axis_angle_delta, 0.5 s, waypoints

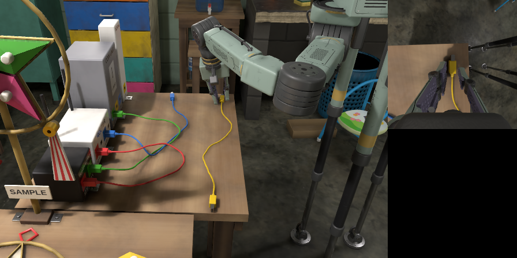R 529 -33 827, -21 -23 -95, -98 6 20, 24. Base. Camera 579 1016 1387, 3 -83 -55, -100 -4 0

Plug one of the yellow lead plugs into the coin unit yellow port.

position: 0.0 0.0 -0.3; rotation: 0.14 0.69 -0.71 0.7; gripper: 0.0
base: 0.0 0.0 0.0
